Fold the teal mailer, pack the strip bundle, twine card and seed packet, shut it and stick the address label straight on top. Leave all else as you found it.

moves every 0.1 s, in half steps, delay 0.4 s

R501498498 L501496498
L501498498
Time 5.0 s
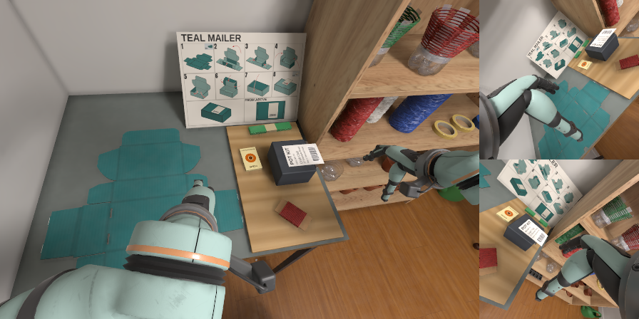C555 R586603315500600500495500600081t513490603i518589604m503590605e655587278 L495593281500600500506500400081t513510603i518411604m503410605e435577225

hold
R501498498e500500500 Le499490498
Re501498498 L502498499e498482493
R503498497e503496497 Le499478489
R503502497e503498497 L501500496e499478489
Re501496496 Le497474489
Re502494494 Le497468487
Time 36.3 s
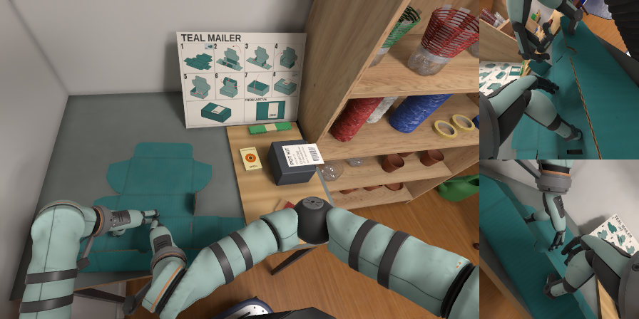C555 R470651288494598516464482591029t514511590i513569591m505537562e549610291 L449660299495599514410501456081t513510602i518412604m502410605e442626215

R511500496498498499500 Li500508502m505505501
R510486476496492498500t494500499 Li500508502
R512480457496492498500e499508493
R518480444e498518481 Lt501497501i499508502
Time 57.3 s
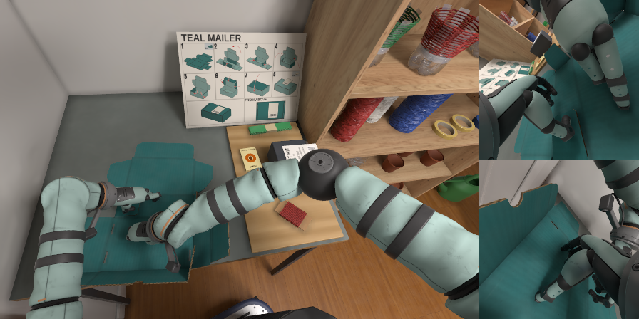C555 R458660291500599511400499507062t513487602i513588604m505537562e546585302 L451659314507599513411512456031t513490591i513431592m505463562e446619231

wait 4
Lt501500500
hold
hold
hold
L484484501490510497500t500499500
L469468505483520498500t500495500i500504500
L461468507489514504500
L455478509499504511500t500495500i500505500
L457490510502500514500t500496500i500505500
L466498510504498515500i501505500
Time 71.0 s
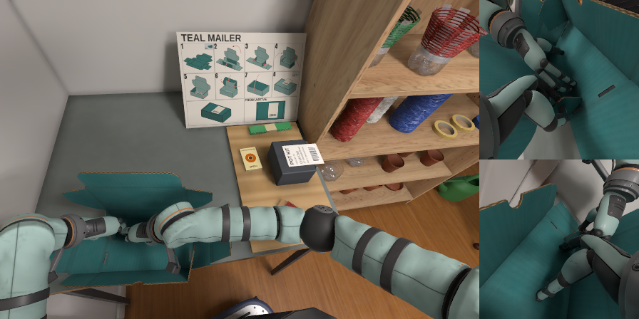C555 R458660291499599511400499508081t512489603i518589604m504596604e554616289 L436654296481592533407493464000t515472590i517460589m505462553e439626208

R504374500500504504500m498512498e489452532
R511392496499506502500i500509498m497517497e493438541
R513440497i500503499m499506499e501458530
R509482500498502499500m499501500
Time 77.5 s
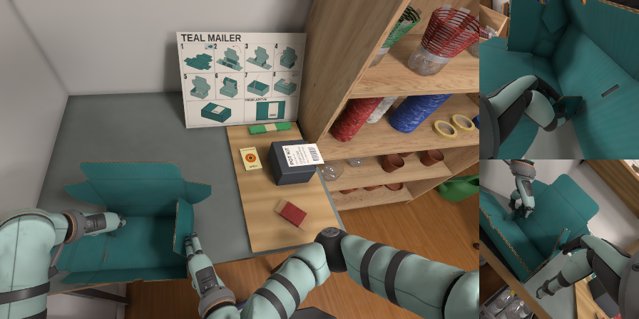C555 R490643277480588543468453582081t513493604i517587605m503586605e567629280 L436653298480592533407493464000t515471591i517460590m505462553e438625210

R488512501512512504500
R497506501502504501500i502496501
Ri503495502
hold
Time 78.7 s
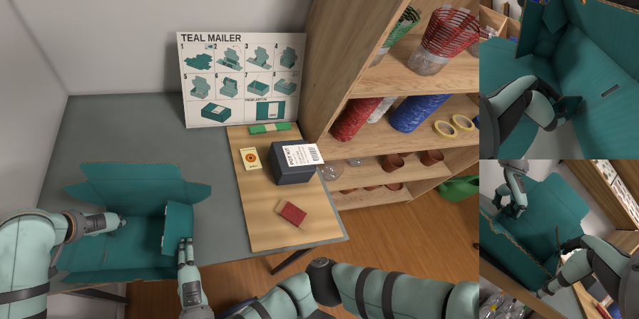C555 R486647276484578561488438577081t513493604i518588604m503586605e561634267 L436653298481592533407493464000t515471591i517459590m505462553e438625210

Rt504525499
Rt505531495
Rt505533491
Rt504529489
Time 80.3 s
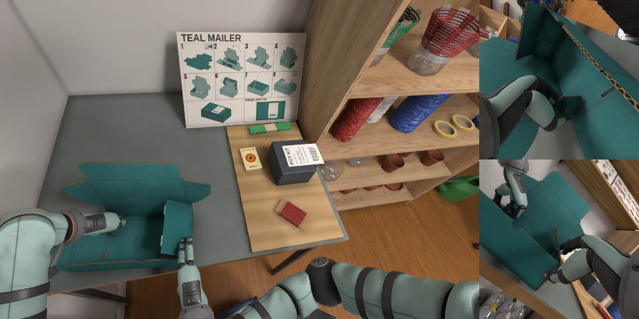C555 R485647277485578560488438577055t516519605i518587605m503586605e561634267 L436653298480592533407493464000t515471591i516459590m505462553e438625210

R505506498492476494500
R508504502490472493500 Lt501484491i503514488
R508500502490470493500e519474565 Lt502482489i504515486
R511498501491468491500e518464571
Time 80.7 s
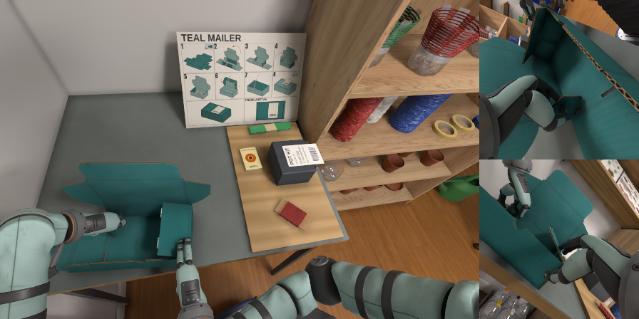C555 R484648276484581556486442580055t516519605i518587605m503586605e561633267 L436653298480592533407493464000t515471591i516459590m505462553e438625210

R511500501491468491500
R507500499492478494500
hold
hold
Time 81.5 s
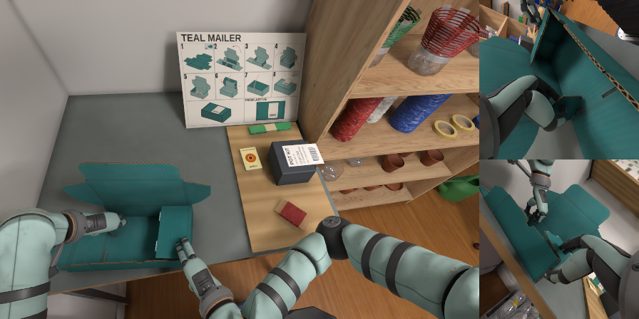C555 R487648276473587542455450574056t516519605i518587605m503588605e567625287 L436653298480592533407493463000t515471591i517459590m505462553e438625210

R503496513497464492500i501500500e503416566
R502496514497464492500e507416559
R499496515498464490500e505416549
R497496516497464487500e503412544
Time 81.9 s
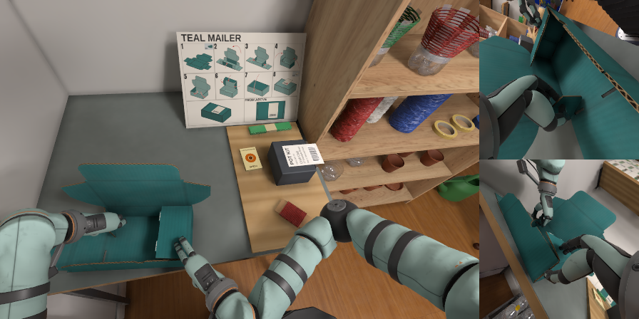C555 R487648277469588537441452565056t516519605i517588605m502588605e569617297 L436653298480592533407493463000t515471591i517459590m505462553e438625210

R496496518497464487500e502412537
R494496522497464487500i502501499
R490498524499464488500
R487498527501464489500
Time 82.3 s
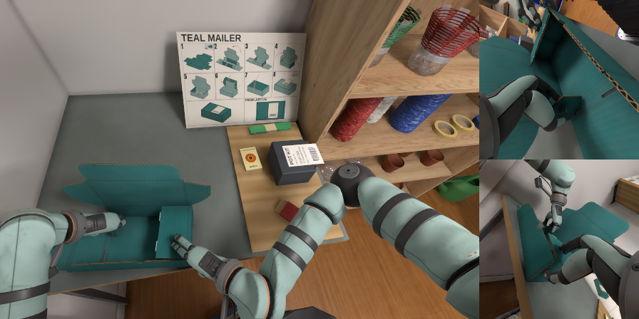C555 R487647279465589529426455550057t516519605i517587605m503589605e570600309 L436653298480592533407493463000t515471591i517459590m505462553e438625210

R485498530502464487500i501502498m500499500
R482498531502466487500i500503498m500497500
R479498534503468490500i500503498m500496500e482446500
R478498536506472492500t496498499i499497499m501496500
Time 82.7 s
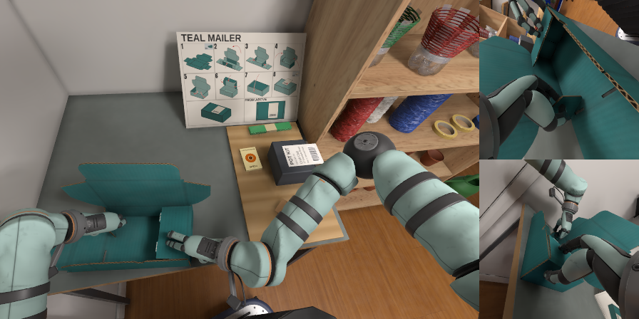C555 R485647284466592518411462525057t516519605i519586605m503589605e571583315 L436653298480592533407493463000t515471591i517459590m505462553e438625209

R484498523505482494500t496497499i499491500m501491500
Rt496497499i499489500m501495500
R499498502t497499500i499494500m500495500
Rt498501500i499495500m500495500
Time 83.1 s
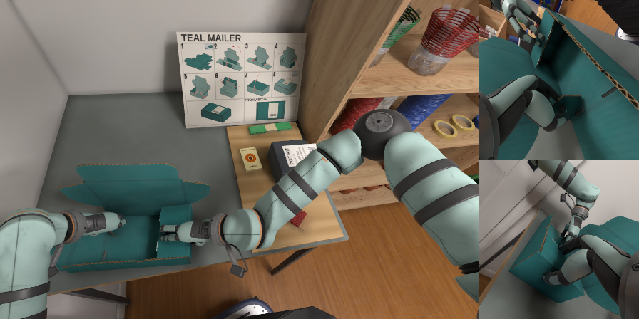C555 R481647290469594512405469500061t517513605i519586605m503586605e569571316 L436653298480592533407493463000t515471591i516460590m505462553e438625210

Rt498506500i500497501m500499500
Rt499511500i500494501m500498500
Rt499513500i500494501
R501498503t500511500
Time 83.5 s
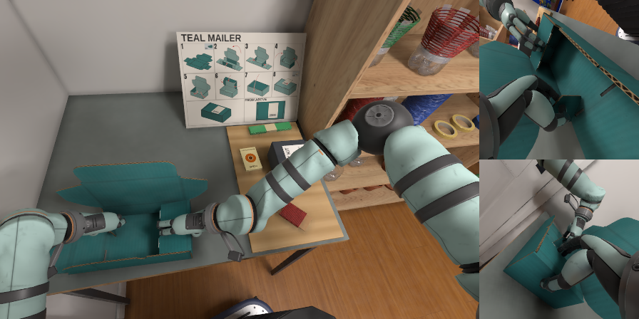C555 R479648293471595512404472492063t515505604i518580605m504580605e567567316 L436654298480592533407493463000t515472591i516460590m505462553e438625209

R497496514500492500500 L504498502
R496496527500484500500t499509500i500497500 L503496504
R498498521t499508500m500501500
R499498506500496500500i500499500
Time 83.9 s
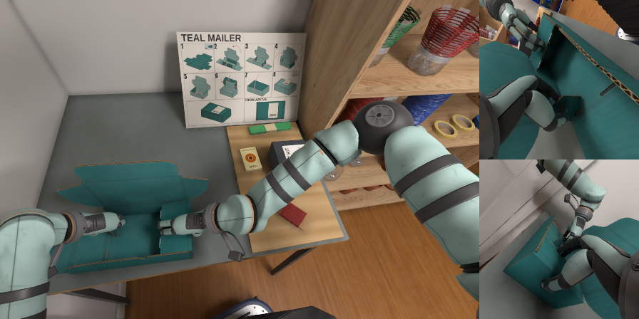C555 R479648293471595512404472492060t514505604i518577605m503577605e567567316 L436653298480592533407493463000t515472591i516460590m505462553e438625209

Rt498507500 Lt501481489i504516485
Rt498506500i499500500m500501500
hold
R500498500t499509500i500497500m500499500
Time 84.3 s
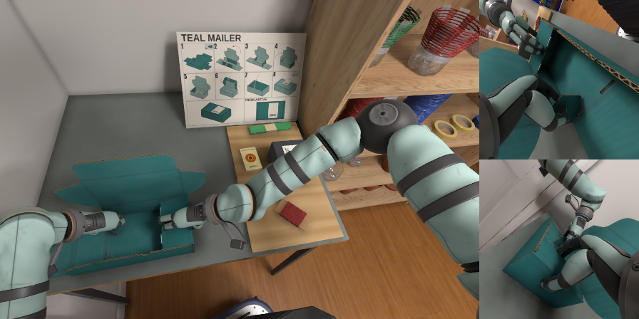C555 R479648297471595510405472486059t514505604i518576606m503577605e568567316 L436653299480592533407493463000t515472591i516459590m505462553e438625210

R500504500505502494500t499521498i500490500m500495500
R501510498509502487500t500533494i499481499m500491499
R502512496512502486500t501538491i499478498m500490499
R501514498512502488500t502536489i500481497m500489498
R503514499511502492500t502534488i500481495m500487498
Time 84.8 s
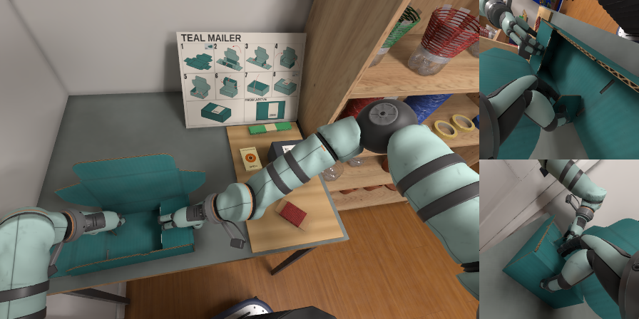C555 R479648297471595510405472485061t514504604i518576605m503578605e568567316 L436653299480592533407493463000t515472591i516460591m505462553e438625210

R504514500511502496500t502530489i500483495m500488499 Lt499480488i504516483
R503516499509500500500
R503516499509500504500t503524490i499486495m500494499
R504522500508502506500e505532503
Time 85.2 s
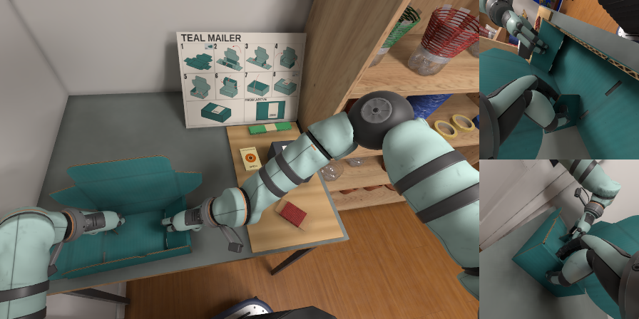C555 R480651297480596518403483485029t514522603i517560605m503567604e560561314 L435653299480592533407493463000t517473592i516459591m505462553e438625210

R506526501506502505500
R510528503506502505500
R510530503507502504500i501484495
R512530504505502503500
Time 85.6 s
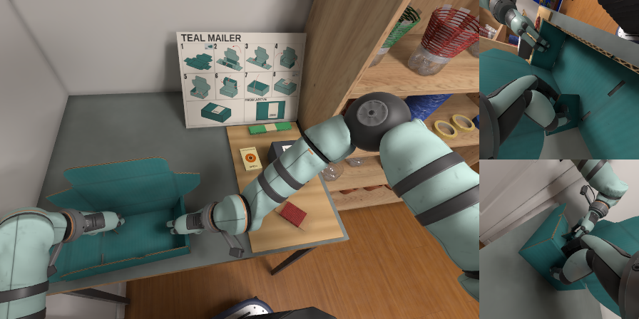C555 R482652297481595525403484484014t513530601i517556604m503558603e560562313 L435653299480592533407493463000t517473592i516459591m505462553e438625210

R512530504503502504500
R513528504
R515526505498500499500
R515524505
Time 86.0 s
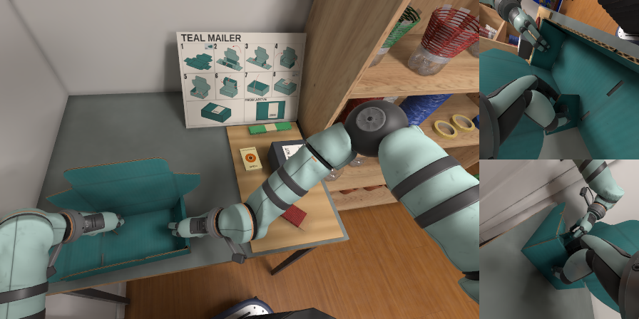C555 R482653297476592531403480484014t511533600i516559604m503560603e562566314 L435653298480592533407493463000t517473592i516459591m505462553e438625210

R513522504 Lt498480488i505517482
R512520508
R510518512
Rt504515493
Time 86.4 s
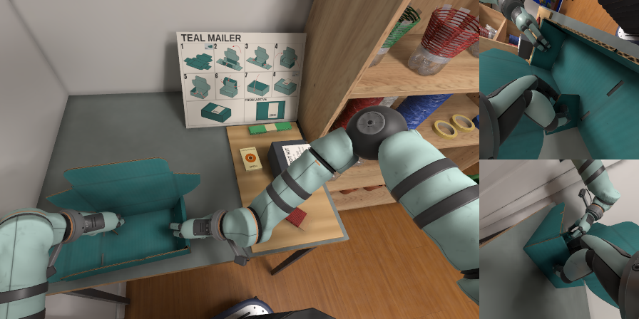C555 R483654297472590533404476484014t511537599i517563604m503564604e565570315 L435653298480592533407493463000t517473592i516459591m505462553e438625210

R505516507
hold
hold
R506504505498502499500
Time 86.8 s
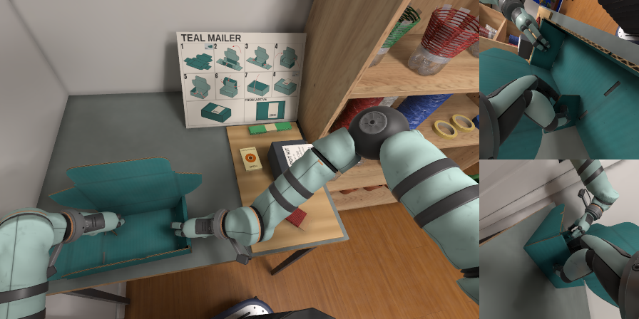C555 R484654298471590532404476484014t512537599i518563605m503564604e566570316 L435653298480592533407493463000t517473592i516460591m505462553e438625210

R506494505497502505500
R504492504496500512500
R504492502497500514500t504519490m500492498e524522505
R503492499
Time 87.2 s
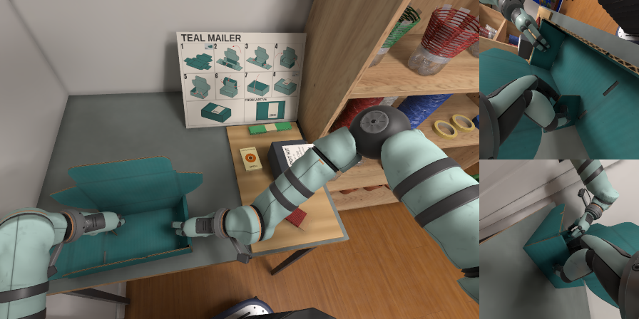C555 R485653298472590532404476484014t512537600i518562605m503564604e566569316 L435653298480592533407493463000t516473592i516460591m505462553e439625210

Rt504521489i499484495m500494498
R499494497501500503500
hold
hold
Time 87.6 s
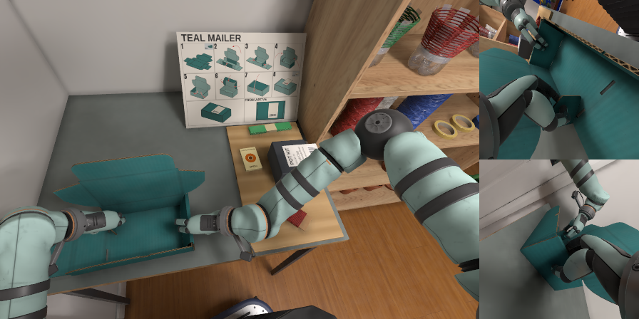C555 R485653299465589530406468485012t512534601i518558604m503560604e571573317 L436653299480593532407493463000t516473592i517460590m505462553e438625210

hold
hold
Rt504523488i499483495m500491498
hold
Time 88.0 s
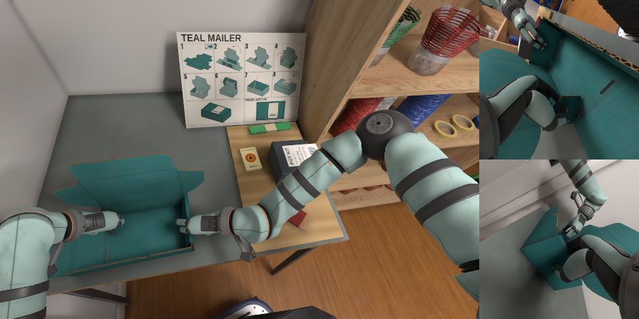C555 R485652299464588531407467485009t512535600i518556604m503559604e572573317 L436653299480592533407493463000t516473592i517460590m505462553e438625210

R499498497501500498500
R494504495503500486500t504523487m501492498
R487510494504500473500
R484516492505500467500 Lt497480488
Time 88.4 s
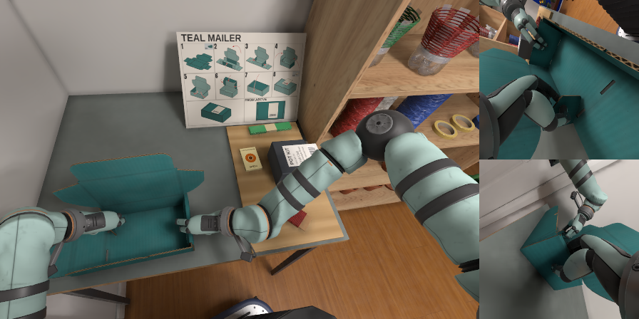C555 R485652299464588531407467485007t513536601i517554604m503557604e572573317 L436653299480592533407493463000t516473592i517460590m505462553e438625210

R484522492504502464500t505521489i500483493m500492497
R485524495505502462500
R488522496503500466500
R495516497501500485500t508525487 L504498502
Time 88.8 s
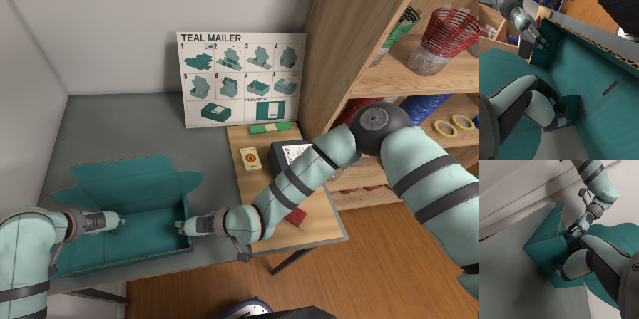C555 R485653298476591533403480484004t511538600i517552604m504555604e565568315 L436653299480592532407493463000t516473592i516460591m505462553e438625210

R499512497497500505500e509524509
R503508499496500522500e547550532
R504504500494500530500
R504500500494498530500
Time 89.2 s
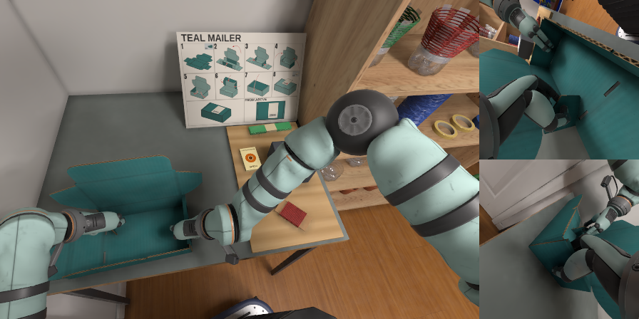C555 R483656298497593536401503484004t508533602i516548603m504550602e548556306 L436653298480592532407493463000t516473592i516460591m505462553e438625210

R504496500496498527500
R503494499497500516500
R501492498498500508500
hold
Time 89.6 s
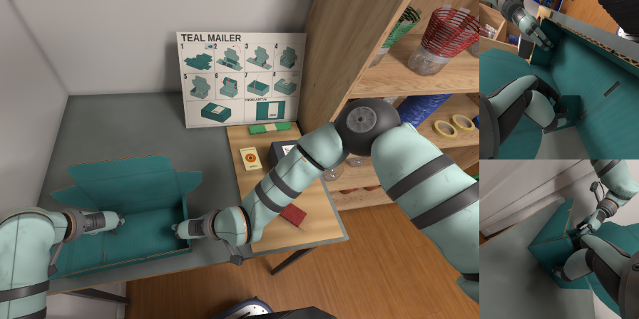C555 R483656298484593534402489485004t508533602i516548603m504551603e556563312 L435653299480592532407493463000t516473592i516460591m505462553e439625210

hold
Rt507525487i500486493m500494497
hold
hold
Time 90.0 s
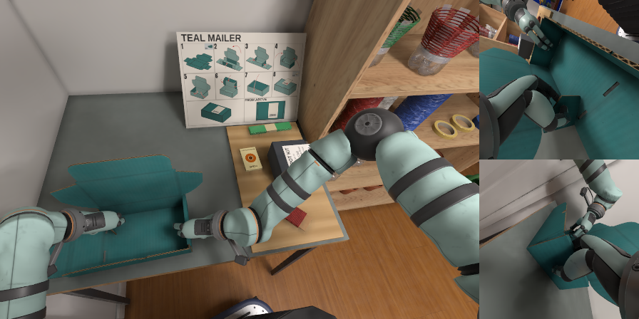C555 R484655298472591532404476485004t509534602i517549604m504552603e565571315 L435653299480593532407493463000t516473592i517460590m505462553e438625210

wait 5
R496506518501490498500t507522489i501488494
R492516534501484498500t506516493i501491496m500496498
R496518527501488498500t505512495i501494498m500498499
R497522514t506511496i501496499m500500501
Rt505509497i500497499m500500501
Rt505507498i500497499
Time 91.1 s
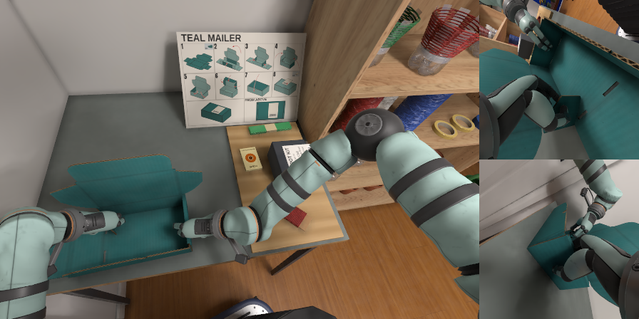C555 R483656299472591531404476482004t508534602i516549603m503552603e566571315 L435653299480592532407493463000t516474592i517460591m505462553e438625210

R499504502t504506498i500498499m500500499
Rt504506499i500498500
Rt503505499
Ri500499500
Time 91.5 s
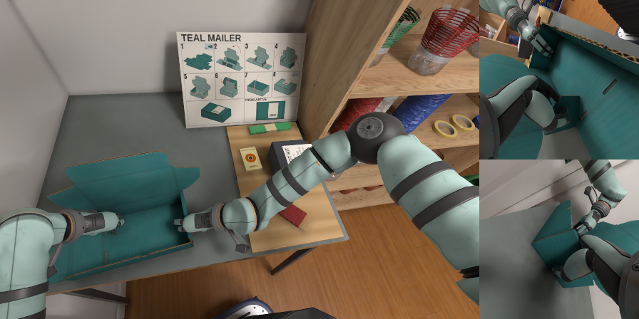C555 R483659302471591530405477477005t509534602i518550603m503554604e567573315 L435653298480592532407493463000t516474592i516460591m505462553e438625210

Rt503509497i500497499
Rt504519492i500490496m500496499
Rt505526486i499485493m500493498
hold
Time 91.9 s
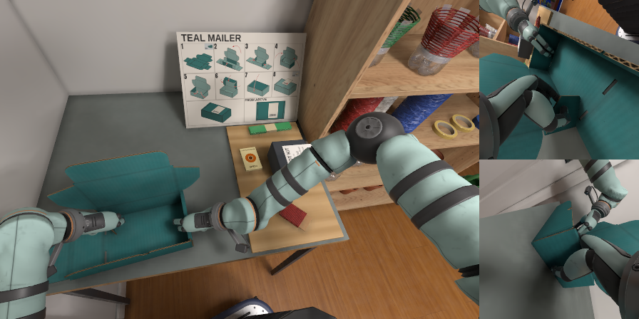C555 R483659302471591530405477477007t510533602i518551604m503554603e567573315 L435653299480592532407493463000t516474592i516460591m505462553e438625210

Rt506526485i499484493m501493497
R499508502t506526486
R499516502
R499522502t507526486m500493498e493520496 Lt496479486i504516483
R499528502
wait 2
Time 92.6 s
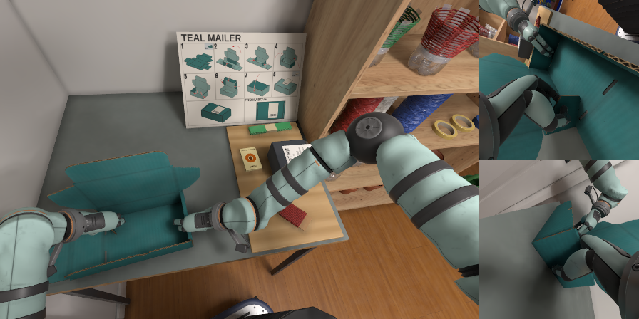C555 R483659302471591530405477477004t509535602i516550603m504552603e567573315 L435653299480592532407493463000t516474592i516460591m505462553e438625210

hold
Rt508523488i501486494m500494498
R498528504t507517493i501490497m500497499
Rt506513495i500493498m500498499
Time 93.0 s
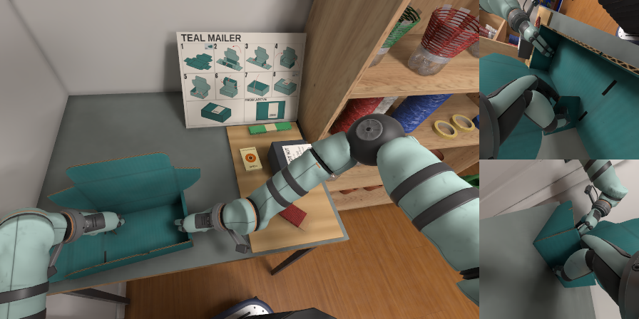C555 R483659302471591529405477478003t508535602i516550603m504552604e567574315 L436653298480592533407493463000t515474592i517460591m505462553e438625210

Rt506510497i500495499m500499500
Rt505508498i500496499m500499500
Rt505507498i500497499m500499500
R499528502t505506498i500498499m500501500
Rt505506498i500499499
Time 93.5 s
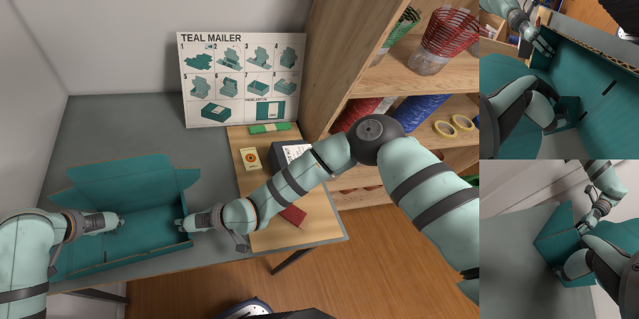C555 R483660302471591529405477478004t508535602i517550604m504553604e567574315 L436653298480592533407493463000t515474592i517460591m505462553e438625210

Rt505505499i500499500
Rt505508498i500498500m500499500
Rt506518493i499491497m500495499
Rt508528485i499484493m500492497
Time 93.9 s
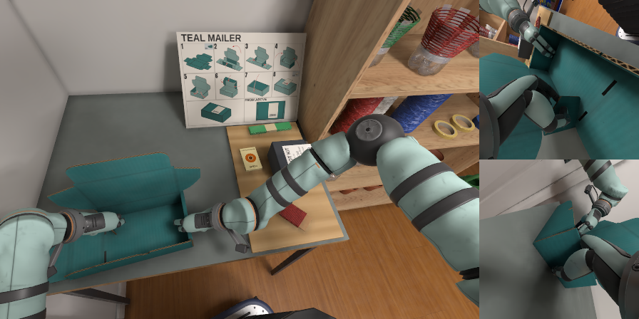C555 R483660302471591529405477478006t509533603i517550604m504553604e567574315 L435653298480592533407493463000t515474592i517460591m505462553e438625210

hold
R499524502t508529485i500484493m500492497
R499516502
R499506502503500499500
